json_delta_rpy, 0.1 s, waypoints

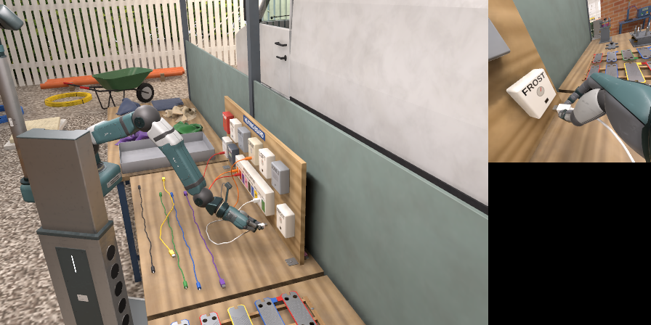R 0 -717 138, 48 -67 -56, -83 -55 -6, 3, tips 16 34 124, 16 59 126, 7 45 63. Base. Camera -1257 -964 964, 89 21 -40, 21 -98 -4

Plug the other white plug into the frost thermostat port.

{"arm": {"position": {"x": -7.5, "y": -17.2, "z": -7.4}, "rotation": {"roll": -0.3, "pitch": 0.3, "yaw": 2.3}, "grip": 0.00, "thumb": {"thumb_x": 1.9, "thumb_y": 18.8, "thumb_z": -6.9}, "index": {"index_x": 3.0, "index_y": -18.6, "index_z": -7.0}, "middle": {"middle_x": 0.0, "middle_y": 0.1, "middle_z": 0.0}}}
